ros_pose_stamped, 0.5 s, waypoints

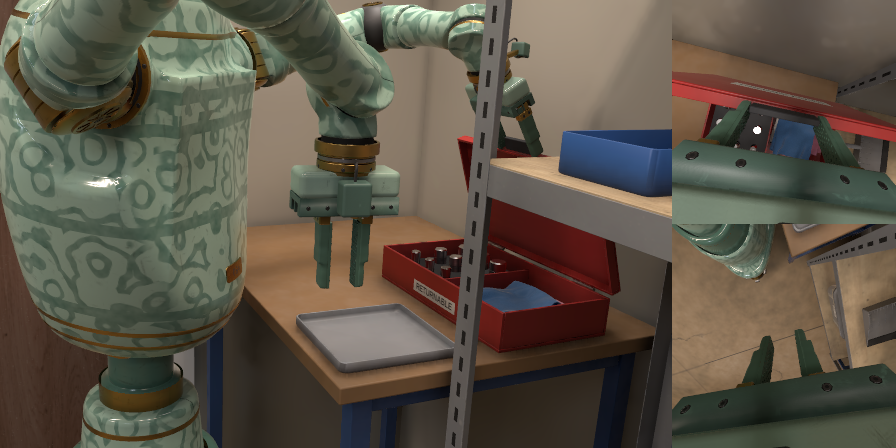R 342 -186 190, -1 0 -100, 87 49 -1, 28. L 533 325 285, 41 32 -85, 61 -79 0, 80. Base. Camera 497 -946 449, -20 95 -25, 97 22 5
right_pose: {position: {x: 0.3419, y: -0.1861, z: 0.1905}, orientation: {x: -0.503, y: -0.864, z: 0.003, w: 0.001}}
right_gripper: {position: 0.0279}
left_pose: {position: {x: 0.5331, y: 0.3253, z: 0.2846}, orientation: {x: -0.910, y: -0.312, z: -0.257, w: 0.088}}
left_gripper: {position: 0.0800}
base: {forward: 0.0000, left: 0.0000, turn_left: 0.000}

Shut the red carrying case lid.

right_pose: {position: {x: 0.3427, y: -0.1866, z: 0.1901}, orientation: {x: -0.503, y: -0.864, z: 0.002, w: 0.002}}
left_pose: {position: {x: 0.5227, y: 0.3147, z: 0.2775}, orientation: {x: -0.913, y: -0.307, z: -0.252, w: 0.090}}
left_gripper: {position: 0.0750}
base: {forward: -0.0001, left: 0.0000, turn_left: 0.000}
